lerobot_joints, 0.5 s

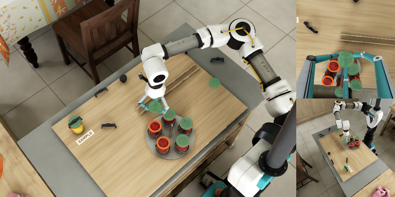R joints 112 19 -101 89 -76 85 2, 527 40 141, 1 0 -100, -42 -91 0, 52, tips 0 -32 198, 29 17 199, -28 17 199. Torso joints 260. Base. Camera 33 514 1461, 36 -32 -88, -67 -75 0
{"j1.pos": 112.0, "j2.pos": 18.9, "j3.pos": -100.9, "j4.pos": 88.7, "j5.pos": -76.3, "j6.pos": 84.8, "j7.pos": 2.5, "grip.pos": 30, "thumb_x.pos": 0.0, "thumb_y.pos": -31.8, "thumb_z.pos": 198.5, "index_x.pos": 29.0, "index_y.pos": 16.7, "index_z.pos": 198.9, "middle_x.pos": -27.7, "middle_y.pos": 16.6, "middle_z.pos": 198.6, "t1.pos": 260.0, "forward.pos": 0.0, "left.pos": 0.0, "turn_left.pos": 0.0}

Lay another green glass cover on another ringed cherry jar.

{"j1.pos": 111.6, "j2.pos": 13.4, "j3.pos": -100.7, "j4.pos": 93.4, "j5.pos": -76.2, "j6.pos": 82.1, "j7.pos": 6.4, "grip.pos": 21, "thumb_x.pos": 0.0, "thumb_y.pos": -20.6, "thumb_z.pos": 196.1, "index_x.pos": 12.1, "index_y.pos": 7.0, "index_z.pos": 195.0, "middle_x.pos": -11.0, "middle_y.pos": 8.1, "middle_z.pos": 194.6, "t1.pos": 259.8, "forward.pos": 0.0, "left.pos": 0.0, "turn_left.pos": 0.0}
